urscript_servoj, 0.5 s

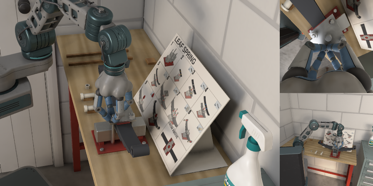R joints 6 82 33 71 0 76 16, 238 -477 128, 0 1 -100, -25 -97 -1, 11, tips 0 -14 156, 16 0 157, 0 16 157, -17 0 157. Torso joints 572. Base. Camera -389 -1307 913, 55 62 -56, 77 -64 5
servoj([0.1070, 1.4373, 0.5815, 1.2305, -0.0008, 1.3352, 0.2810])
rq_move(237)
set_thumb([0.000, -0.014, 0.156])
set_index([0.016, 0.000, 0.157])
set_middle([0.000, 0.016, 0.157])
set_ring([-0.017, 0.000, 0.157])
set_torso([0.572])
set_base([0.000, 0.000, 0.0000])

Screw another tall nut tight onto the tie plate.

servoj([0.0963, 1.4476, 0.5947, 1.2068, 0.0137, 1.3455, 1.3861])
rq_move(255)
set_thumb([0.000, -0.002, 0.149])
set_index([-0.005, -0.001, 0.145])
set_middle([0.000, -0.005, 0.144])
set_ring([0.005, -0.001, 0.145])
set_base([0.000, 0.000, -0.0003])
